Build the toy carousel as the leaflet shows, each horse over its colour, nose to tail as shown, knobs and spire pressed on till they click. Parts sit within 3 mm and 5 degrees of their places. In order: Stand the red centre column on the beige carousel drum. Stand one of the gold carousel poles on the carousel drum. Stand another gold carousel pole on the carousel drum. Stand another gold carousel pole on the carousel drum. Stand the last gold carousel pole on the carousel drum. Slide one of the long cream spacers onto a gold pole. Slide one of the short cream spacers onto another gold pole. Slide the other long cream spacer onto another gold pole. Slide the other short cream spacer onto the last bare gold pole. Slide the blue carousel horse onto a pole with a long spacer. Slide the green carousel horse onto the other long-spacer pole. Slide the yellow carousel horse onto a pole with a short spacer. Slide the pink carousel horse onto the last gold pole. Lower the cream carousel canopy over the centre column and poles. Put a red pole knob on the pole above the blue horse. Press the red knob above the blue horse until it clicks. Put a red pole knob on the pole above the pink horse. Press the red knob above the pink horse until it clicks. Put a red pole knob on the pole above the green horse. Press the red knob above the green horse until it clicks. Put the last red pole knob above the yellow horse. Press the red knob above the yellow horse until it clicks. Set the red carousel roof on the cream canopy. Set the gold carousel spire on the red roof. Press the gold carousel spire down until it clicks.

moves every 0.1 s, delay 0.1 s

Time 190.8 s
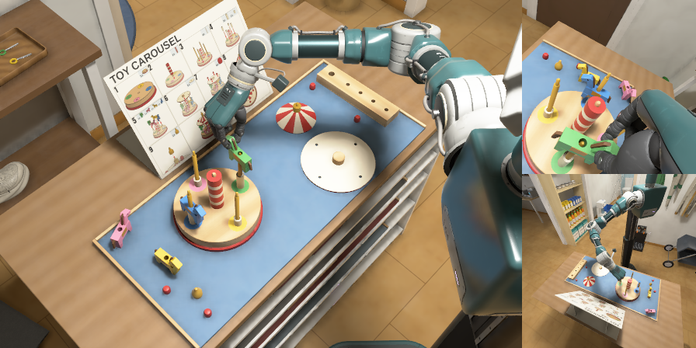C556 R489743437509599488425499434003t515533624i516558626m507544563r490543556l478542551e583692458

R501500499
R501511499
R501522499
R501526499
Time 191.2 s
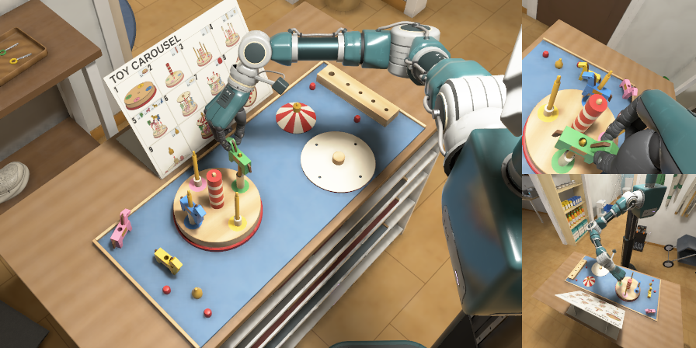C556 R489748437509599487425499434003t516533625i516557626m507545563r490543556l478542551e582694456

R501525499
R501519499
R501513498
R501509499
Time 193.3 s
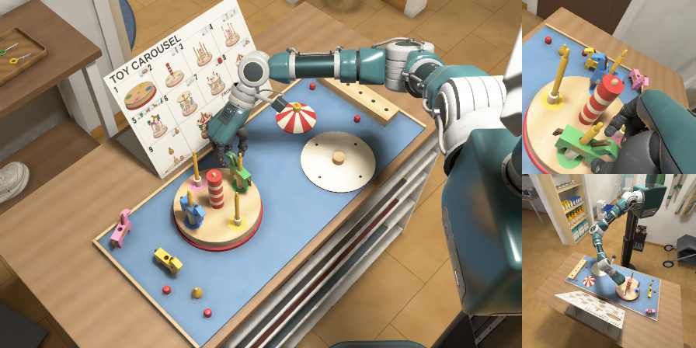C556 R489759436509599487425498434017t515524625i515569625m507544570r490541562l479539556e581700453

R500467497500502500500m500500502r500500502
R499462494500505500500m500500502r500500502l500500502
R497467491500510500500m499500502r500500502
R496480489500515500500m499500502l501500502
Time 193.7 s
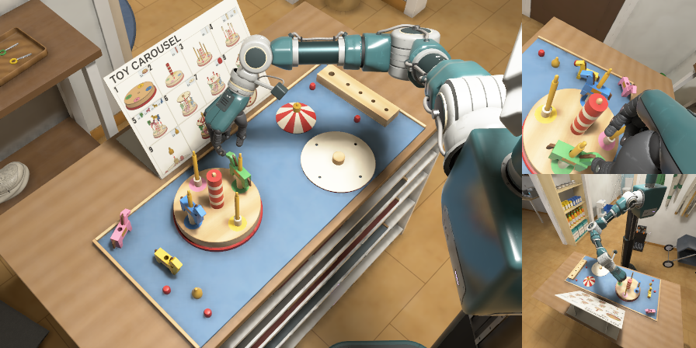C556 R488744435508599487420499441017t515525624i515569625m506543572r490540565l478539559e584693457

R495490487500518501500m500500502
R494493486500519501500
R495494486500519500500
R495495486500519500500
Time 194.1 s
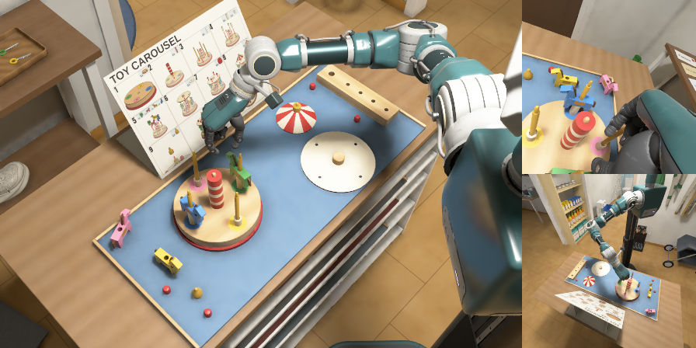C556 R486741430505599486408499462017t515525624i515570625m507543574r490541566l479539560e586692458

R495495486500519501500
R495494485500519500500
R494494485501519500500
R494494486501519500500
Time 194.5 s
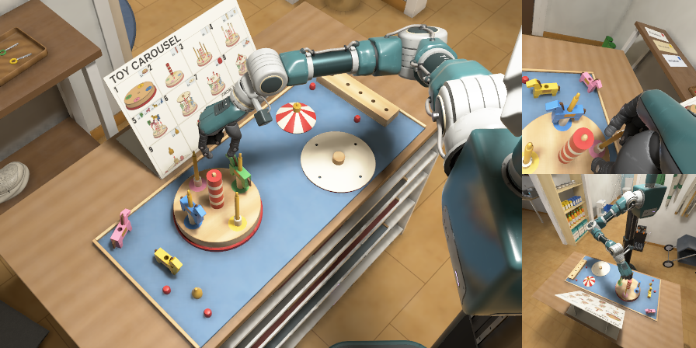C556 R483738424501599486400500493017t515525624i515570625m507543574r490541566l479539560e586695456

R495495486500519500500
R494495485500519500500
R494495485501518500500
R494496485501518500500
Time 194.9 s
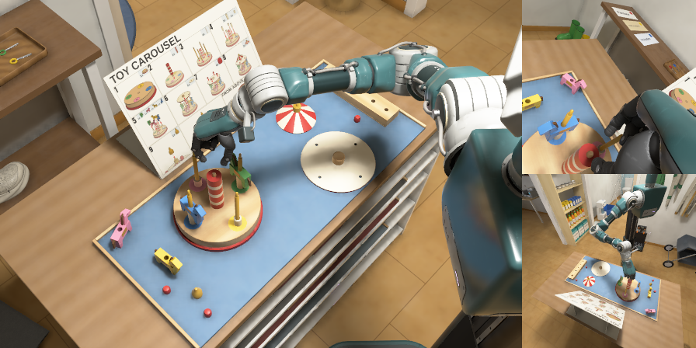C556 R480737419497599486402500518017t515525624i515570625m507543574r490541566l479539560e583701452

R494497485500519500500
R493498484500519500500
R493498484501519500500
R493499483501519500500
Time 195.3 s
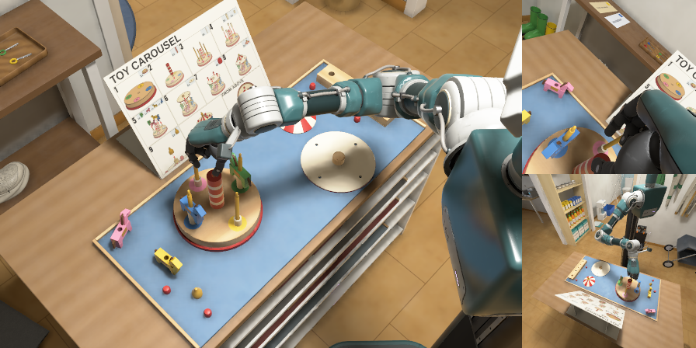C556 R477736413494599487411500545017t515525624i515570625m507543574r490541566l479539560e576710444

R493500483501519500500
R492501483501519500500
R492502483501518500500
R492504482501518500500e475510475
